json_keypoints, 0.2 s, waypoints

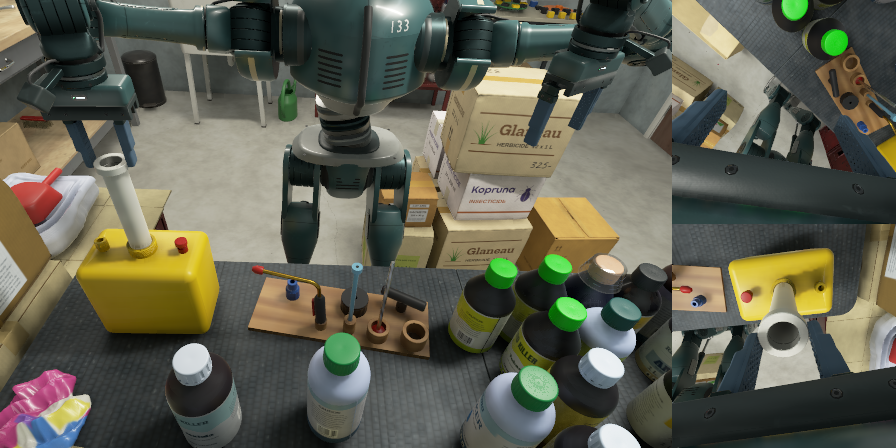R 388 -398 388, 0 -1 -100, 12 -99 1, 47. L 327 307 439, 1 0 -100, 52 -85 0, 110. Base. Camera 908 -79 731, -75 5 -66, 1 100 6
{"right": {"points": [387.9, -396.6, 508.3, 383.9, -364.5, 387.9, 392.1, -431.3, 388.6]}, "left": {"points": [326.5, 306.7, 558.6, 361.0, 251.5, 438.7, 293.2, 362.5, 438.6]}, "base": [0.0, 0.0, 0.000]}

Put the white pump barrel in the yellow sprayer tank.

{"right": {"points": [388.5, -397.9, 493.3, 384.7, -369.4, 373.3, 391.2, -426.3, 373.3]}, "left": {"points": [326.7, 306.2, 558.4, 360.6, 250.8, 438.4, 293.5, 362.1, 438.4]}, "base": [-0.1, -0.3, 0.000]}
